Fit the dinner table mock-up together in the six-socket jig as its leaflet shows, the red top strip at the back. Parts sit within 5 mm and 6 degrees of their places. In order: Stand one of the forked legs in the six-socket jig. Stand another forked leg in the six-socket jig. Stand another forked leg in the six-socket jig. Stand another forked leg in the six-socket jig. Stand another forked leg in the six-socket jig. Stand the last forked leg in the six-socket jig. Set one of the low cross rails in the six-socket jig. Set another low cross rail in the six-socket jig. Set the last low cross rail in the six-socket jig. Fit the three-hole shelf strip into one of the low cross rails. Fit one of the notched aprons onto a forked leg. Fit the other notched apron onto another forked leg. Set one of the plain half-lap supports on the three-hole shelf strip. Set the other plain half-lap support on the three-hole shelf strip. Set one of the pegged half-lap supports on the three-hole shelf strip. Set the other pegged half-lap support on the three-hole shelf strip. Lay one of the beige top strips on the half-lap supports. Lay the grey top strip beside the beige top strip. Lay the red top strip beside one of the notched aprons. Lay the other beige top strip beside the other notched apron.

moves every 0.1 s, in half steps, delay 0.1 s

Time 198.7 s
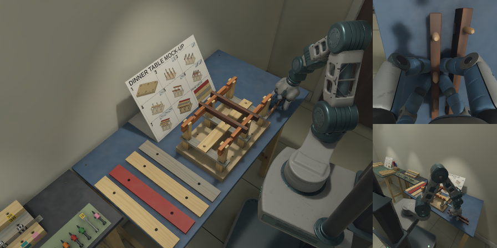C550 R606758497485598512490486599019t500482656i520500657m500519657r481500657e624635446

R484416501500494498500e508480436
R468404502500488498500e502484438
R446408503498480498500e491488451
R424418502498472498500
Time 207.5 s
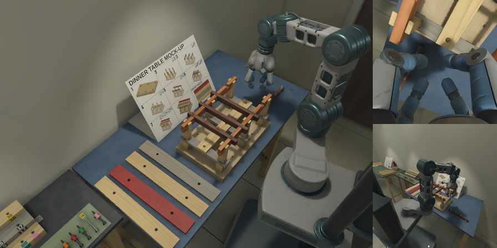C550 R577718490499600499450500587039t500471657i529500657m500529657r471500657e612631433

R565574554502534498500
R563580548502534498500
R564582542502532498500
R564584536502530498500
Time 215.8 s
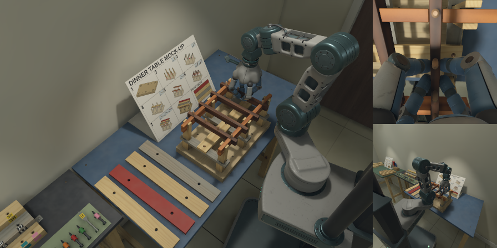C550 R557720472499600498599501511019t500482656i520500656m500520656r482500657e602631421

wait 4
Rt500510495i483499491m501483491r516499491
R500500498t500503499i494500498m500494498r506500498
Rt500499500i501500500m500501500r499500500
Rt500497500i503500500m500503500r497500500
Rt500495500i505500500m500505500r495500500
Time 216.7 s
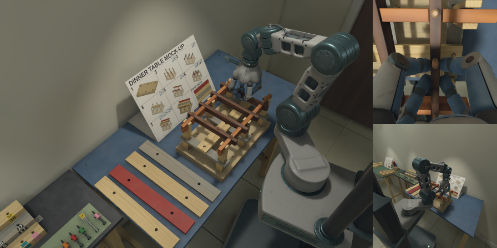C550 R557719472499600498599501511023t500480657i522500657m500522657r480500657e602631421

Rt500483500i516500500m500517500r483500500
Rt500481500i518500500m500519500r480500500
Rt500488500i511500500m500511500r487500500
Rt500497500i503500500m500503500r496500500
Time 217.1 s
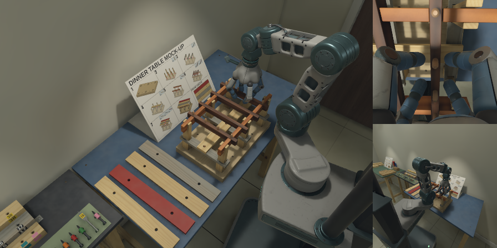C550 R557720472499600498599501511054t500463657i536500657m500537657r464500657e602631421

Rm500498500
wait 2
R500496500
R500470500
R498442500
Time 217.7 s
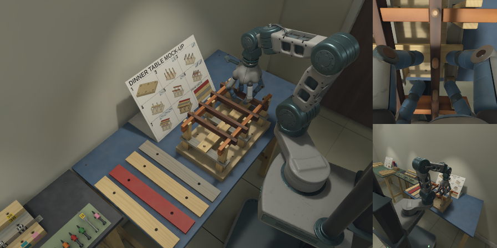C550 R557717472499600498599501511054t500463657i537500657m500537657r464500657e602631421

R494424494500498500500
R487424485500492500500
R470440470500482500500
R453464453500474498500
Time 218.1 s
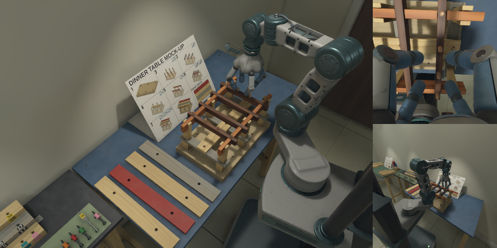C550 R554702469499600499599502517054t500463657i537500657m500537657r464500657e604632417

R442484438500466498500
R438496430500462500500e496502504
R440500426498462500500
R442500426498462500500
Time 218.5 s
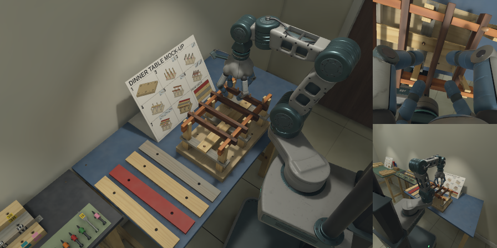C550 R544700457500600499592501538054t500463657i537500657m500537657r464500657e603632417

R440502426500462502500
R440502426500462502500
R442502426500462500500
R442502426500462500500
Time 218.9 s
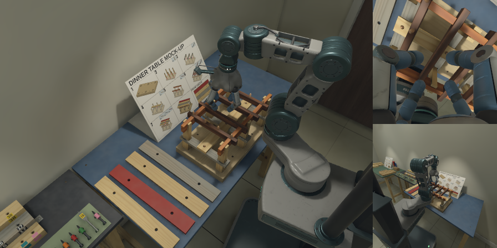C550 R531701441500600499578501562054t500463657i537500657m500537657r464500657e600632418

R440502426500462502500
R440506428500462502500
R438518428500462500500
R436534430498462500500e438492504
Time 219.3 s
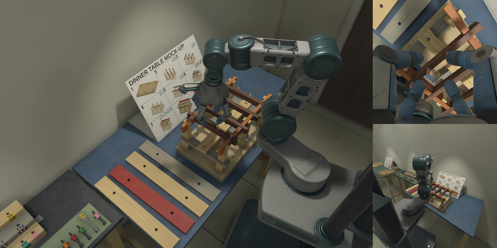C550 R517702424500600500555500583054t500463657i537500657m500537657r464500657e588631418

R438552436498464502500
R443570445500468502500
R443580451500470502500
R441584452500470502500
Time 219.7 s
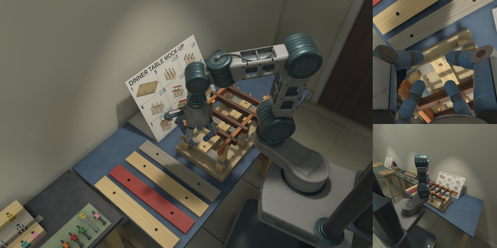C550 R506714413501600500536500593054t500463657i537500657m500537657r464500657e577630418

R440584458500470502500
R440584460500470502500
R438584464500472502500
R436584468500472504500
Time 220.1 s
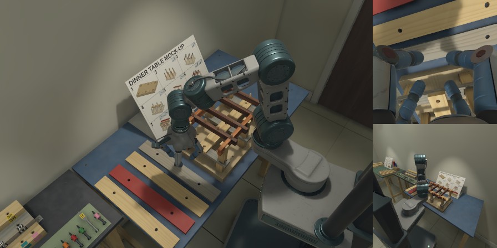C550 R492734402501600500512500599054t500463657i537500657m500537657r464500657e553633412

R436586470500472504500
R439584474500472502500
R453572483500480502500
R468556492500488504500
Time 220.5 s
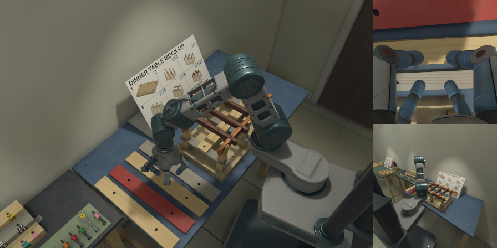C550 R480751397501600500493500600054t500463657i537500657m500537657r464500657e535640406

R486532499500494504500
hold
hold
hold
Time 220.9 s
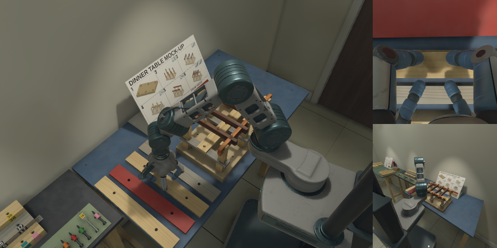C550 R478755396500600500490500599054t500463657i537500657m500537657r464500657e532642405

hold
Rt500489500i511500500m500511500r489500500
hold
Rr490500500
Rm500504500
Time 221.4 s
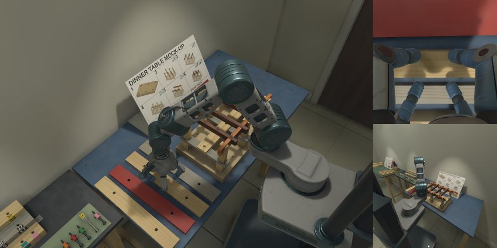C550 R478755396500600500490500600072t500454657i545500657m500545657r455500657e532642405

hold
hold
R498506500
R498518502
R500526502
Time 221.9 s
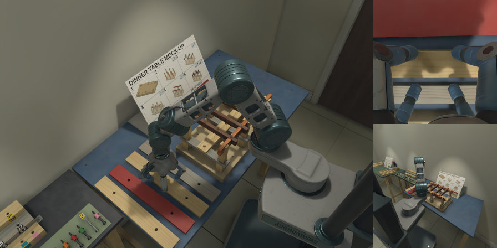C550 R478755396500600500490500600076t500452657i548500657m500547657r452500657e531642405

R500526500500502500500
R500518500
hold
hold
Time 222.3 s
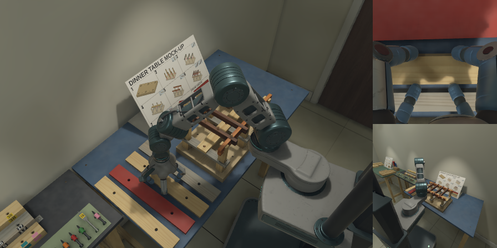C550 R477760397500600500491500600076t500452657i548500657m500547657r452500657e529645405

hold
Rt500510500i490500500r511500500
Rt500503499i494500499m500495499r506500499
Rt500504500i492500499m500491499r508500499
Rt500504499i491500498m500488499r511500498
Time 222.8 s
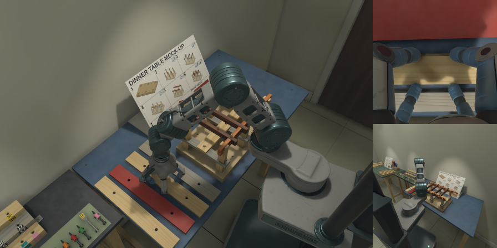C550 R478760397500600500491500600071t500456657i544500657m500546657r454500658e529644405

Rt500506499i491500498m500489498r512500497
Rt500506499i490500498m500489498r511500498
R500500498i489500497m500488497r512500497
R500494500t500507499i487500497m500487497r513500497
R500476502500498500500t500508498i486500496m500486496r515500496
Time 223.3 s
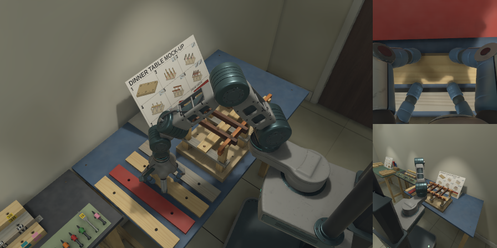C550 R478760397500600500491500600066t500458657i543500657m500543657r456500657e529644405

R500450506i485500496m500484496r516500496
R497428516500492500500
R494412532498486500500
R493404544498480500500
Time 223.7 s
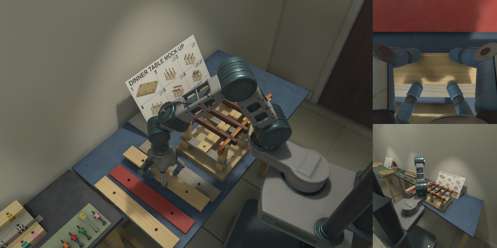C550 R477746400499600500485500599066t500458657i543500657m500543657r456500657e536640408

R495400550500478500500
R495402550502476498500
R497402552500476498500e530492528
R499402554500476498500
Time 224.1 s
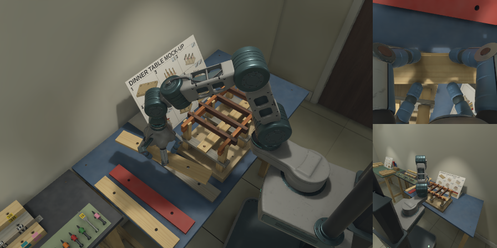C550 R476725410500600500468500595066t500458657i543500657m500543657r456500657e544636413

R505402554500476500500
R505406550500476500500
R509410553500474500500
R517426557502472498500
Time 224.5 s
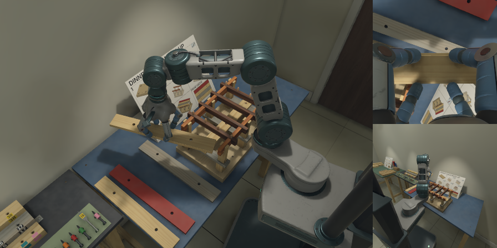C550 R477705421499600499451500587066t500458657i543500657m500543657r456500657e549635418

R525450560502470498500
R533474560500468500500
R542490563500466500500
R553498559500464500500
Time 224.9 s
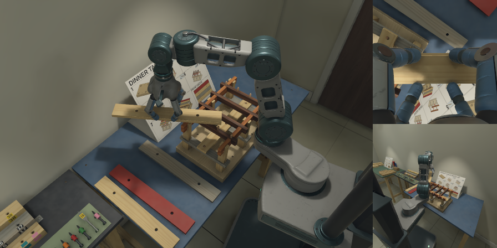C550 R484698434500600500432500573066t500458657i543500657m500543657r456500657e555634422

R557498551500462500500
R562498544500462498500
R568500540500464498500
R570500534500464500500
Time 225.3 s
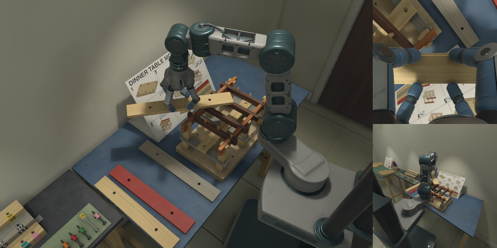C550 R495698443500600500416500555066t500458657i543500657m500543657r456500657e564632425

R574498530500464500500
R575498526500464498500
R575498524500464498500
R575500520500464500500
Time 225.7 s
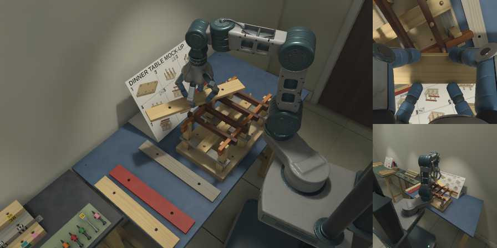C550 R512698450500600500404500527066t500458657i543500657m500543657r456500657e581630427

R577500519500464500500
R577502519500464498500
R573508516500466498500
R561518514500470498500e552500501
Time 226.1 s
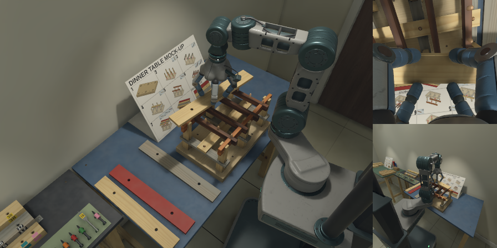C550 R527699454500600500400500504066t500458657i543500657m500543657r456500657e592630426

R543528511500478500500
R526528506500488498500
hold
hold
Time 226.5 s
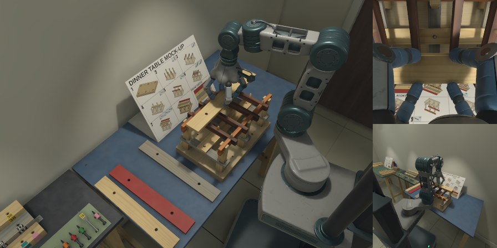C550 R535704455500600500401500490066t500458657i543500657m500543657r456500657e600630426

hold
R500500502
hold
R500504500
R498508498500502502500
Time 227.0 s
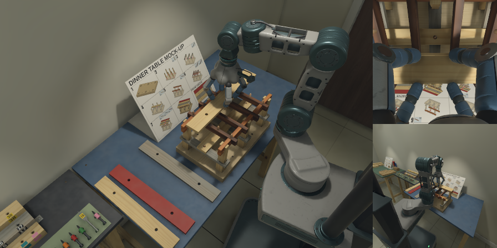C550 R535704456500600500400500490066t500458657i543500657m500543657r456500657e600630426

R498510498
R500510500
R500512500
R500512500
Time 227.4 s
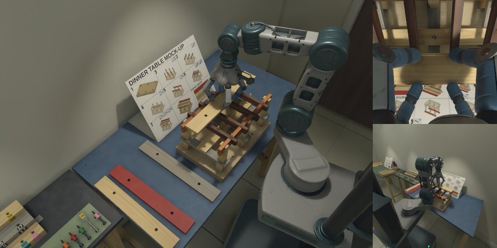C550 R534706455500600500400500491066t500458657i543500657m500543657r456500657e600630426

R500510500
R500510500
R500510500
R500510500
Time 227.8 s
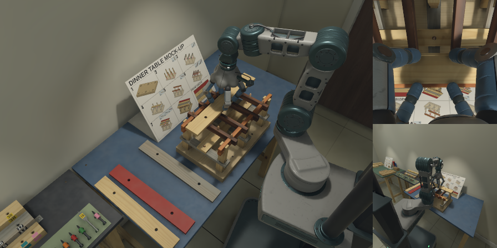C550 R534709455500600500400500491066t500458657i543500657m500543657r456500657e599630426

R500510500
R500512500
R500512500
R500510500
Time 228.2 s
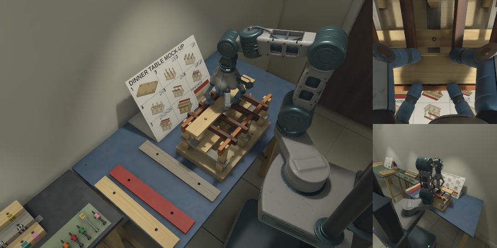C550 R534711455500600500400500491066t500458657i543500657m500543657r456500657e599630427

hold
R500500500
hold
hold
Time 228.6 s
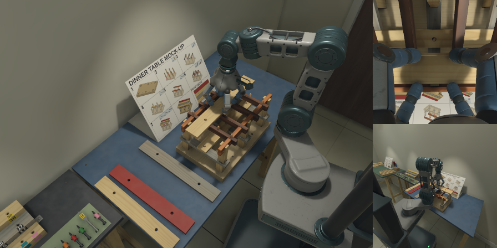C550 R534712455499600500400499491066t500458657i543500657m500543657r456500657e599630427

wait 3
Rt500507498i487500497m500486497r514500497
Rt500502500i494500499m500494499r506500499
Rt500496500i503500500m500503500r498500500
Rt500493500i506500500m500506500r495500500
Rt500493500i507500500m500507500r494500500
Rr494500500
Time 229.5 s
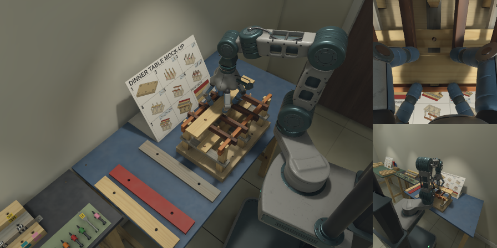C550 R534712455499600500400499491076t500452657i547500657m500547657r453500657e599630427

Rm500502500r497500500
Ri500500501r499500500
R498486498
R494464494r501500500
R481452483t500500501
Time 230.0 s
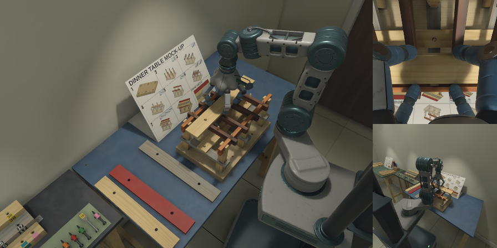C550 R534711455499600500400499491080t500451657i549500658m500549657r450500657e599630427

R464454468
R445466451
R432480436t500501500
R424490427
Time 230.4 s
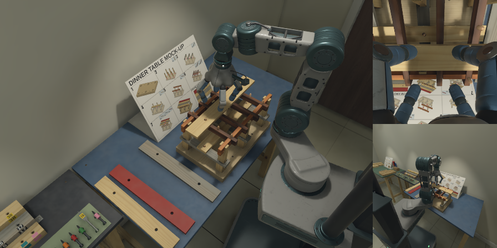C550 R526701447499600500400499491080t500450658i549500658m500549657r451500657e593630426

R420496427
R420500427
R422502427
R422504427
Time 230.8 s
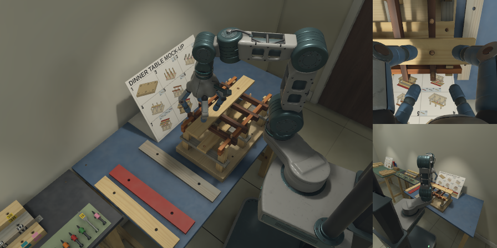C550 R511701434500600500400500491079t500451658i549500658m500549657r451500657e582630424

R422506427
R428516432500498500500
R435526440
R451546455
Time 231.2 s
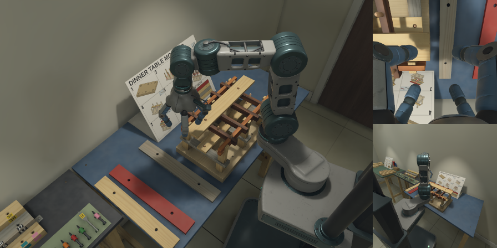C550 R495702419501600500400501491079t500451658i549500658m500549657r451500657e567631420

R470570472
R485590487
R494602496
R500606500
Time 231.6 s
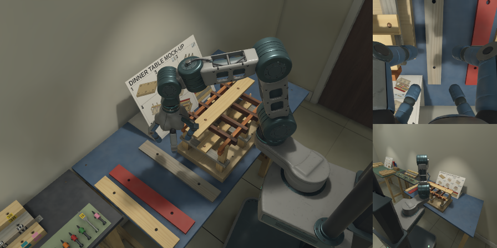C550 R487716412501600501400501491079t500451658i549500658m500549657r451500657e556633417

R502608502
R504606502e464522506
R502606502
R504594502
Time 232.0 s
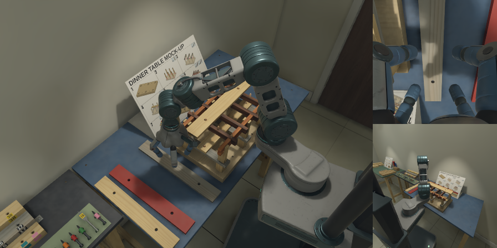C550 R487738411501600500400501490079t500451658i549500658m500549657r451500657e548637417

R502574500
R508546500
R516520501
R516504499
